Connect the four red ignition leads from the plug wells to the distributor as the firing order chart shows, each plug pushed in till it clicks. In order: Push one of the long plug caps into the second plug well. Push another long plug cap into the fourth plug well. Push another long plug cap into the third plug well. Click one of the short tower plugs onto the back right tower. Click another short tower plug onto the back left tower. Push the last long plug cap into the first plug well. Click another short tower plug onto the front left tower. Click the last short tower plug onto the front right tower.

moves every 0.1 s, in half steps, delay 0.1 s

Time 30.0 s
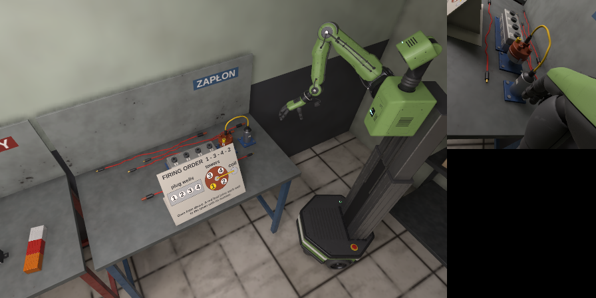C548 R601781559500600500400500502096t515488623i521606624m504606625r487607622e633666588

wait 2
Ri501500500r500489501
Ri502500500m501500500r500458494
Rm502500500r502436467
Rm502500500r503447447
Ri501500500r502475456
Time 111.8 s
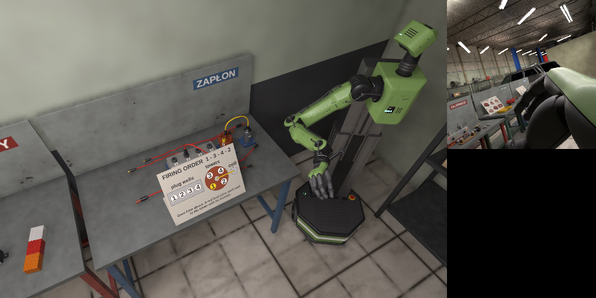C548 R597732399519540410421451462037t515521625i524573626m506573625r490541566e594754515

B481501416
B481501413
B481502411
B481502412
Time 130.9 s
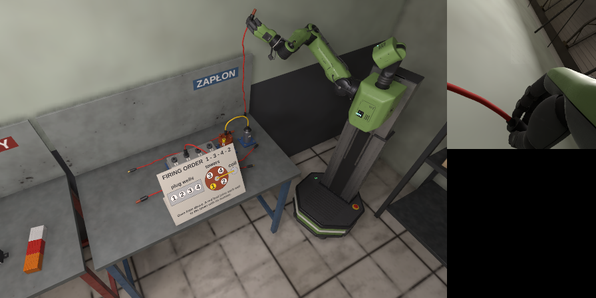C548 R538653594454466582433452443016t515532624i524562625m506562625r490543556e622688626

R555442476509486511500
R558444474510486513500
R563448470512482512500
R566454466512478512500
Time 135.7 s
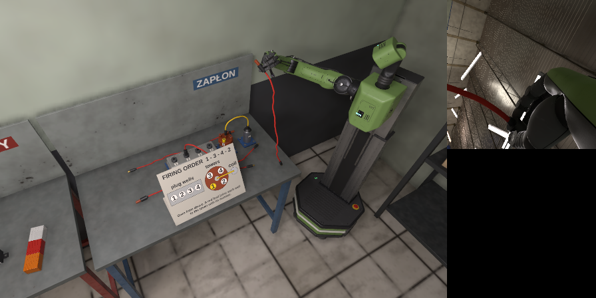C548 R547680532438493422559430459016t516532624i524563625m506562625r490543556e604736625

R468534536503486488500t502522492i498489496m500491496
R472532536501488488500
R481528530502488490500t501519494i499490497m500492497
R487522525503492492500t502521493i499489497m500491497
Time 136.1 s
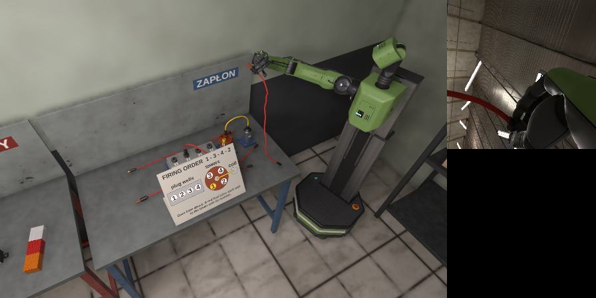C548 R540689540448500415556425465016t516532624i523563625m506562625r490543556e603738624

R495512513t502519494i499490497m500492497
R499502503t502516495i499492497m500493497
R502498499500500500500
hold
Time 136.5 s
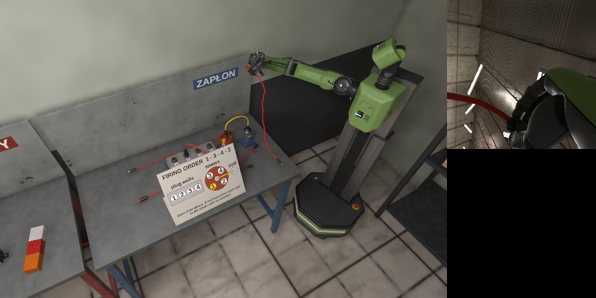C548 R538692543450502414555424466016t515532624i524562625m506563625r490543556e603739625

Ri499492498
hold
hold
hold
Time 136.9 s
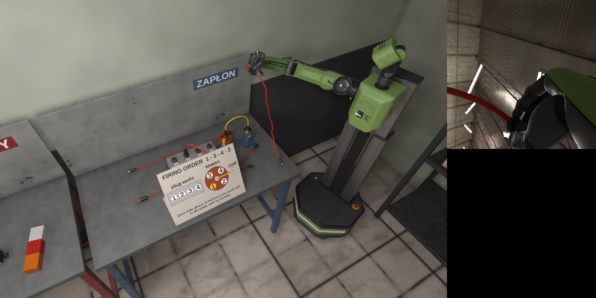C548 R539691543450502414555424466016t515532624i524563625m507563625r490543556e603739625

hold
hold
hold
hold
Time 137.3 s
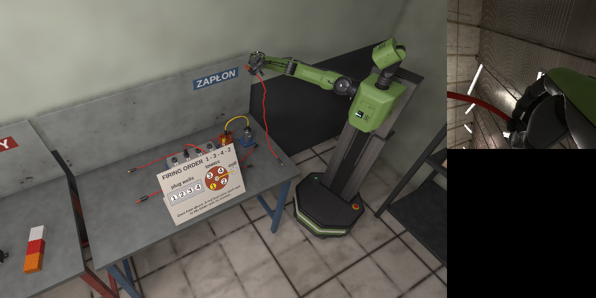C548 R539691543450502414555424466016t515532624i524563625m507563625r490543556e603739625

hold
B504500505
B517500518
R497500493500498500500 B532501535
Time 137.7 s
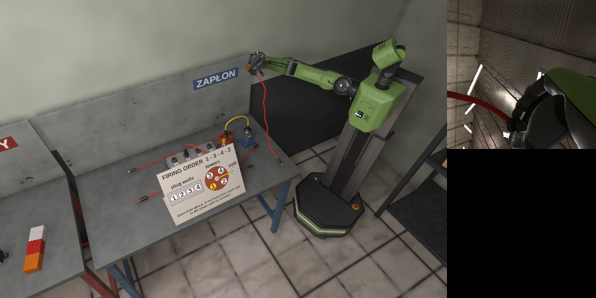C548 R538691541451502413556424467016t515532624i524563625m507563625r490543556e599739620

B543502549
R490508480t503517495i498491497m499492497 B547502552
Rt503516495i498492497 B543502546
B531501533
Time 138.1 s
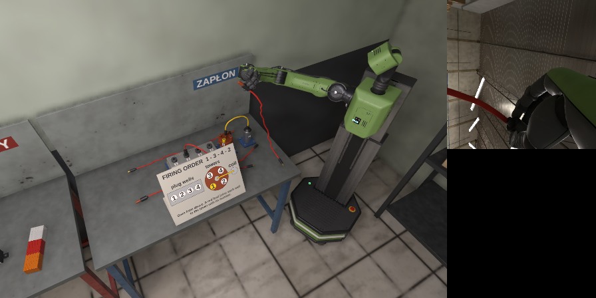C548 R528692507463503407559424474016t516532624i524563625m507563625r490543556e582738597

B514500515
R508492517
Rt502517494i499491497
Rt502519493i499490497m500492497
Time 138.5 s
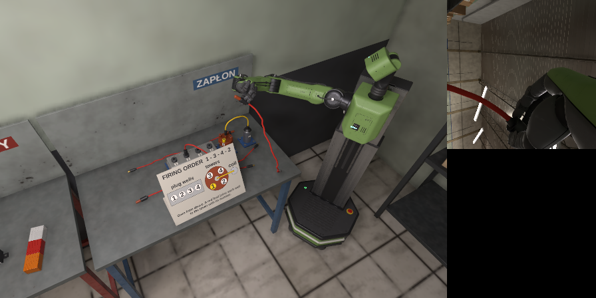C548 R526692490469502405561424478016t516531624i523563625m506562625r490543556e573738583

Rt502522492i499489496m500491496
Rm499490496
Rm499490496
Rt503522492
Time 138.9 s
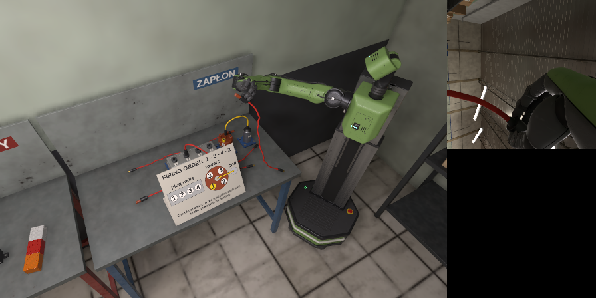C548 R525692491468502405561424478016t516532624i524562625m506562625r490543556e573738583

hold
hold
hold
hold
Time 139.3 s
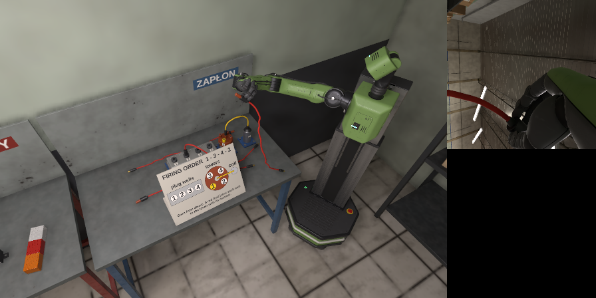C548 R526691491468502405561424478016t516532624i524562625m506562625r490543556e573738583

hold
hold
hold
hold
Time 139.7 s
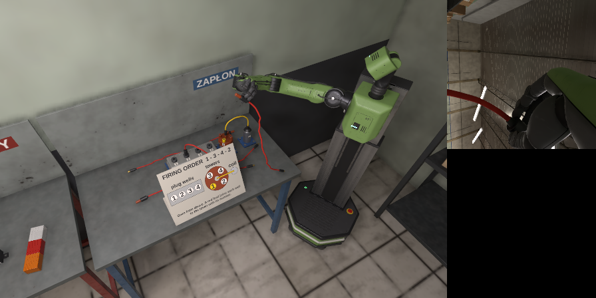C548 R526691491468502405561424478016t516532624i524562625m506562625r490543556e573738583

hold
hold
hold
hold
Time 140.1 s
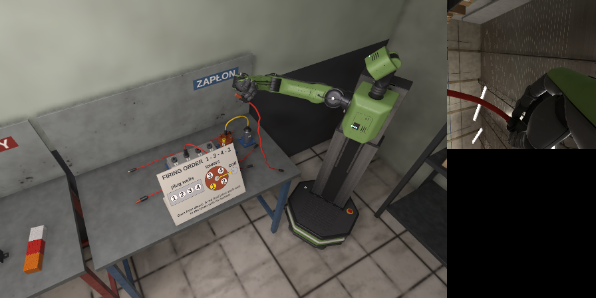C548 R526691491468502405561424478016t516532624i524562625m506562625r490543556e573738583

hold
hold
hold
R481504515499502496500
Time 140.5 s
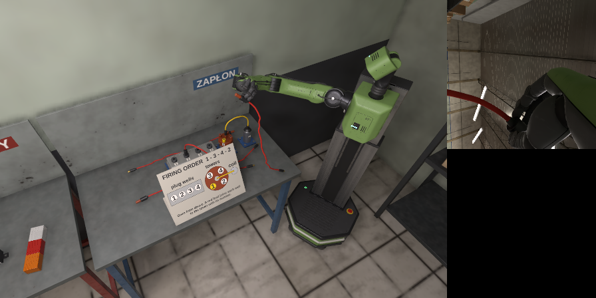C548 R526691491468502405561424478016t516532624i524562625m506562625r490543556e573738583

R460510530498504490500
R442516544495504487500
R434522554495506485500t502519494i498490497m500492497
R433528558496508482500t502517495i498491498m500493497
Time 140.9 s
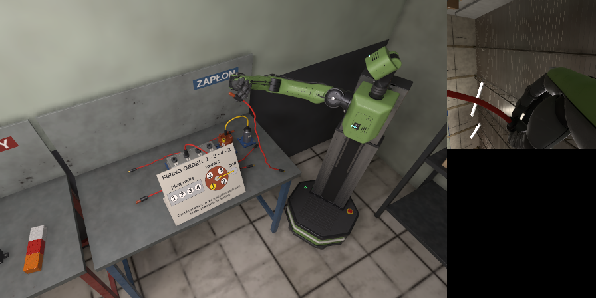C548 R518693497467502406556420478016t516532624i524562625m506562625r490543556e573739583

R435532558496508482500t502519494i498490497m500492497
R439536559496508480500t502521492i498489496m499490496
R442540560496508480500t503523492
R446544559497508478500
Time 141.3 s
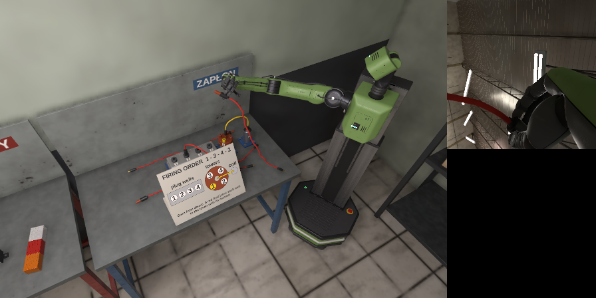C548 R503701510462504408543413478016t516531624i524562625m506562625r490543556e573741582

R449548557498508474500m500490496
R453554554498508472500
R456558551499508469500
R461558544501508467500
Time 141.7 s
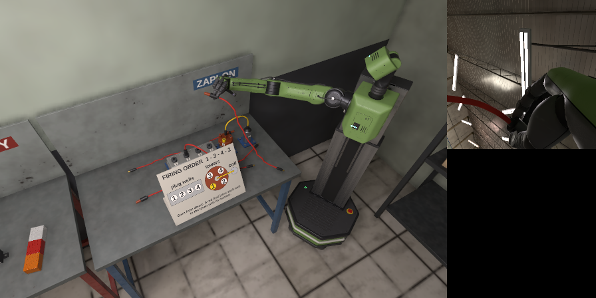C548 R491714525458510410522405479016t516532624i524562625m506562625r490543556e572744581

R464556539500508465500
R469556534500508463500
R471554527500506463500t502516495i499492498m500493497
R474552522498506466500t503518494i499491497m499492497
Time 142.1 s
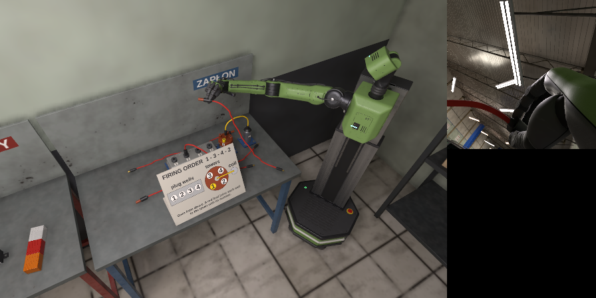C548 R484725533457520412498402478016t516532624i524562625m506562625r490543556e573745581

R476552520498508466500t503517495i499492498
R479552517498506464500t502516495m499493497
R482550512496506464500t502517495m500492497
R482550510494506464500t502516495m500493497
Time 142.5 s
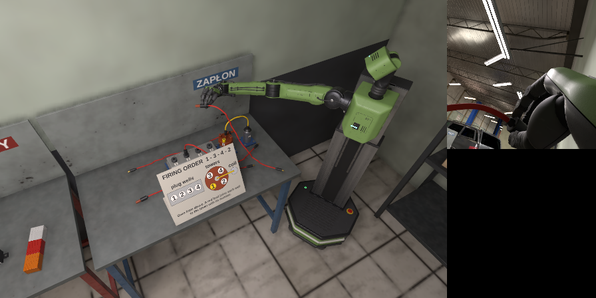C548 R479737537460530413471406481016t516531624i524563625m506563625r490543556e574747582

R483550508492506465500
R487552507493506467500t503516495
R489552505491506467500
R490550502488506466500
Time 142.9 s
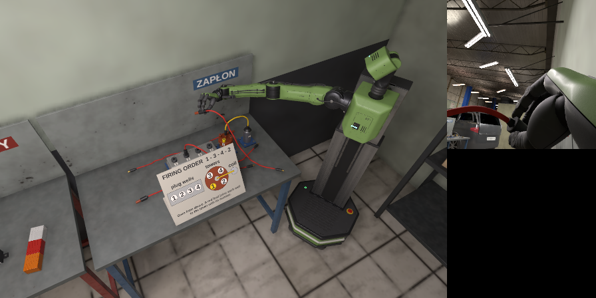C548 R475749539465535413447416488016t515531624i524562625m506563625r490543556e575750582

R492550500488506466500
R495550497488506466500
R497550497489506468500
R499548496489506468500
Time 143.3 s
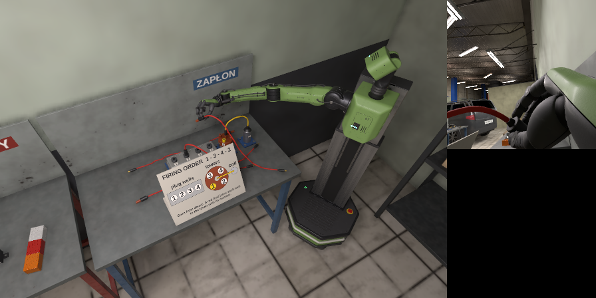C548 R474760539470535411426432498016t515531624i524562625m506563625r490543556e576753583

R501548496486506466500
R503548495486506466500
R503548495489506468500
R505546493489508468500
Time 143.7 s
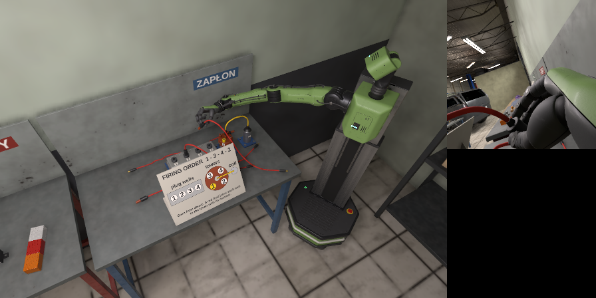C548 R474771538475533409412453507016t515531624i524562625m506563625r490543556e577756584

R507546494489508468500
R509544496489508468500
R509542496491508469500
R511538495492508473500t503517494i498491497
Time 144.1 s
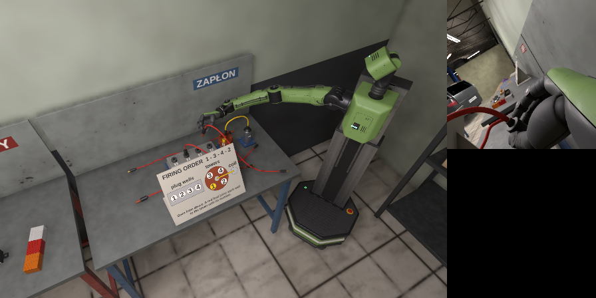C548 R475782537478530407404477516016t515531624i524562625m506563625r490543556e579758586

R510534498493508477500t504520494i498490497m500491497
R508528498494506481500t503516495i499492497m500493497
R508518498495504487500
R504510499498502492500
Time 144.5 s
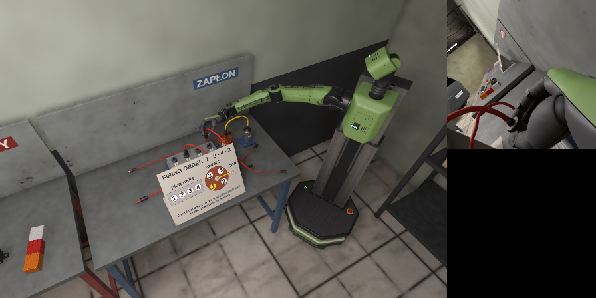C548 R477789537478528407403496522016t516531624i523563625m506563625r490543556e581758588

hold
hold
hold
R509508502498496498500t504523492i498488496m499489496
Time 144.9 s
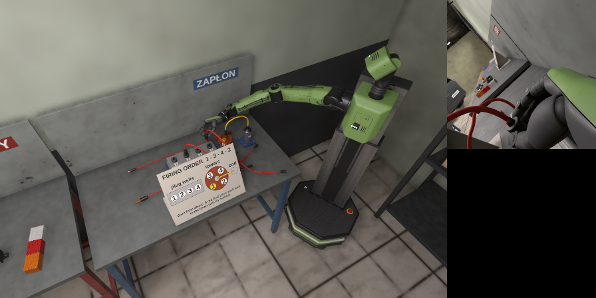C548 R478791536478528407403499523016t516531624i524562625m507563625r490543556e581758588

R515520503493494497500t504527489i497486495m499488495
R515526503493496497500m499487495
R511524502496498499500t504527489
R506520501t504529488i498485494m499487494
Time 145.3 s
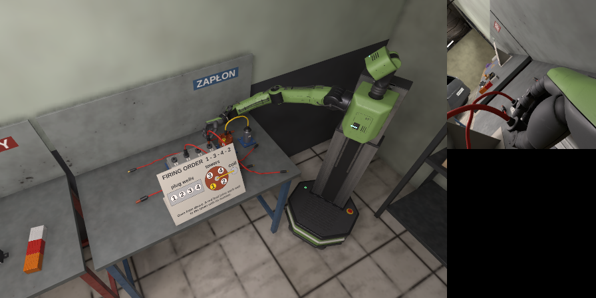C548 R480795537481525405402501520015t516532624i523563625m506562625r490543556e582761588

R504516499498502500500t504527490i499485495m500488495
hold
Rt504527489
hold
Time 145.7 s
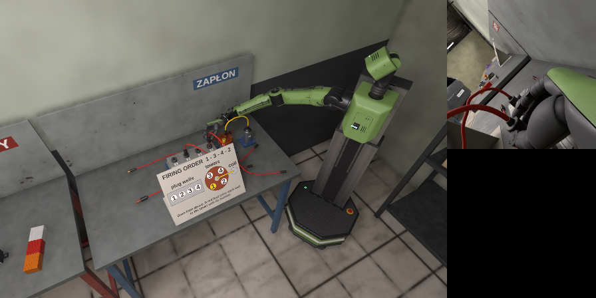C548 R481798537480524405402502521015t516532624i524562625m507562625r490543556e582764587

hold
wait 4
R502500500
R502506502504500499500
R502510502504502499500
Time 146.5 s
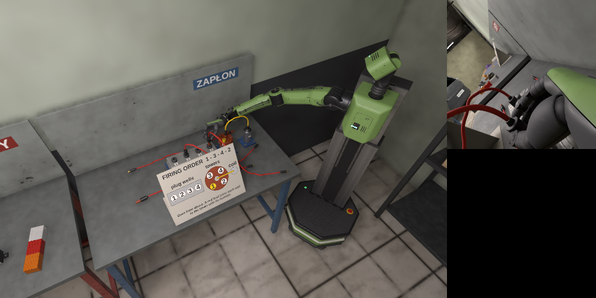C548 R481798537480525405402502521015t516532624i524562625m507563625r490543556e582764587

R500510500
R500510500500502500500
R500510500500502500500t504529488i497485494m498486494
R500510500500502500500t504527489
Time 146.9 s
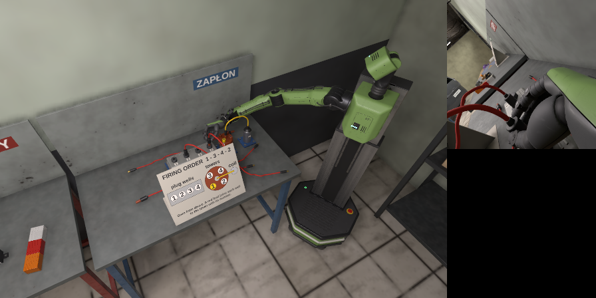C548 R481800537479526406403501523015t516532624i525562625m507563625r490543556e583765587

R500510500500502500500m499487494
R502512500500502500500t504530487i497484494m500486494
R502516500500502498500t505534485i497482493m500484493
R500514500t505537482i496480492m499482492
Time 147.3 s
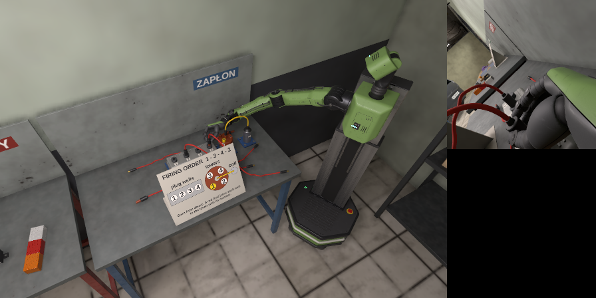C548 R481802537477526406403501524015t517532624i524562625m507562625r490543556e583767586

R500508498m498482491
hold
R502504500502502500500
R500502500500500500500
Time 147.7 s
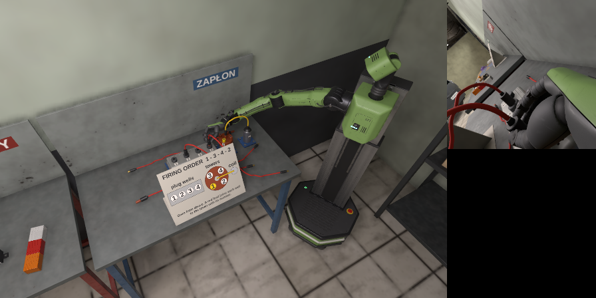C548 R481803537476526406403501525015t516533624i522563625m505562625r490543556e583767586

R500502500
hold
hold
hold
hold
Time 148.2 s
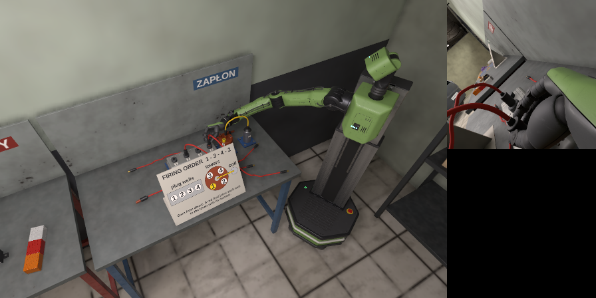C548 R481803537476526406403501525015t516533624i522563625m505562625r490543556e583768586

hold
R500506500
R502510500500502498500t504536482m500483492
R502512500
R502514500
R502514502
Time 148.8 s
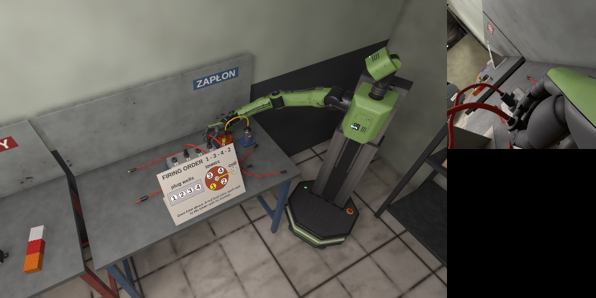C548 R481803537476525406403501525015t516533624i522563625m505562625r490543556e583768586

R503516503
R501516504
R498518502502502498500
R498518498502504498500
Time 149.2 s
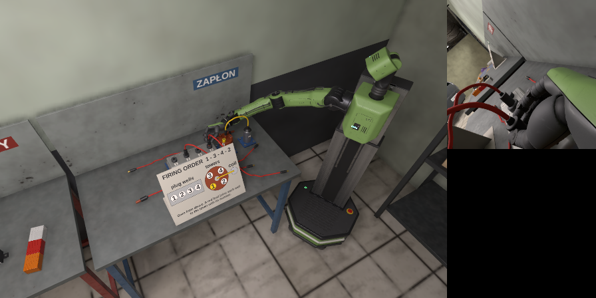C548 R481804537476525406403500525014t517533624i523563625m505562625r490543556e583769585

R500518498
R502518498499500496500t501536483
R503520497
R504522501
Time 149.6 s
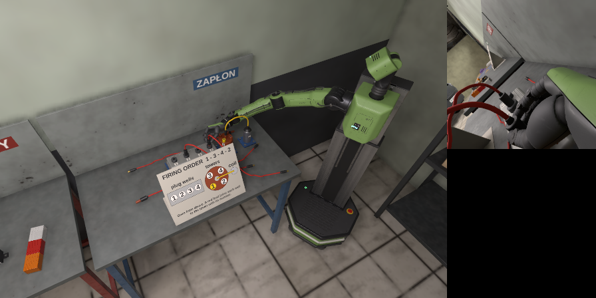C548 R481804537475525407404501526014t518533624i523563625m505562624r490543556e584769585

hold
R500520502
R498516502500502498500t500536483
R498514500502504498500
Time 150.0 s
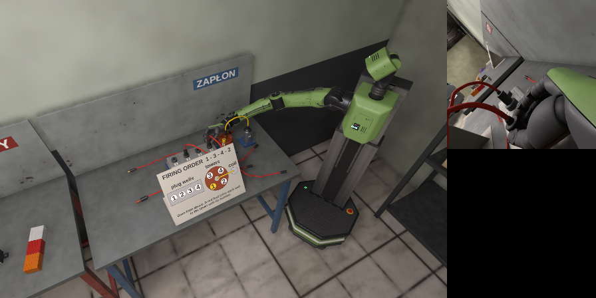C548 R481805537475525407404501526014t517533624i522563625m505562624r490543556e584770585

R497516497
R499516496
R502518498500498498500
R504518499
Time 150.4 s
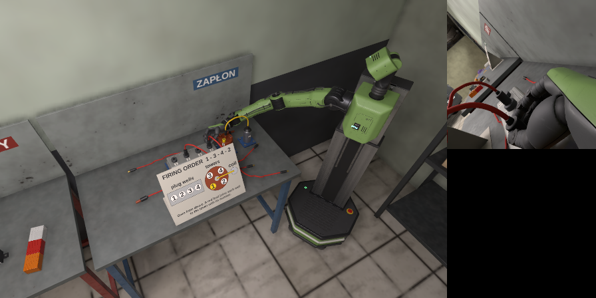C548 R481806537474525407404501527014t517533624i522562625m505562624r490543556e584771585

R502516502
R501518504502502498500t499536482m501484493
R498518502
R498520500499504496500
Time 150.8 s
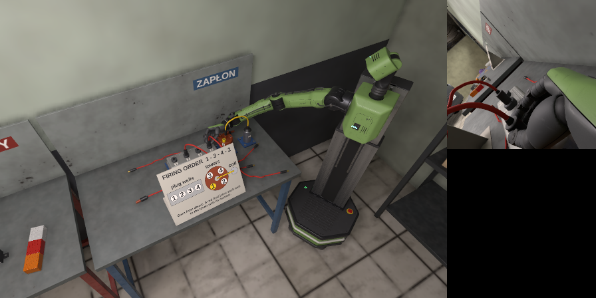C548 R481806537474526407404500527014t517533624i523562625m507562624r490543556e584771584

R498520498
R499520496
R501522496502500498500
R502522500t503537481i498481493m498483492
R502524502
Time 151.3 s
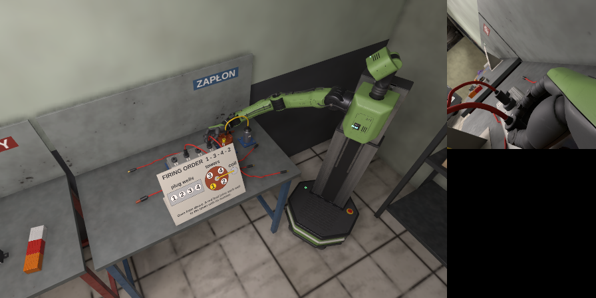C548 R481807537473525407404501528014t518533624i523562625m507562624r490543556e584771584

R500524502
R498524502
R496526501501504496500
R496526499501504496500
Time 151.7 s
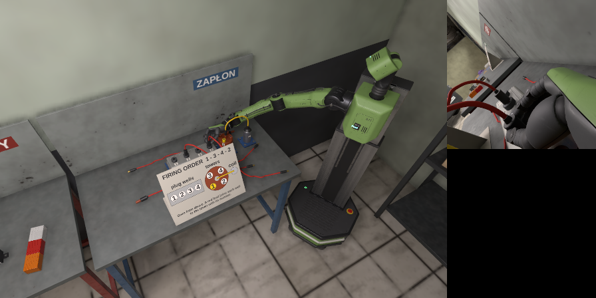C548 R481807537473525407404500528014t521533624i523563625m507561624r490543556e584772584

R499526496
R501528496
R502528498501500496500
R502528500
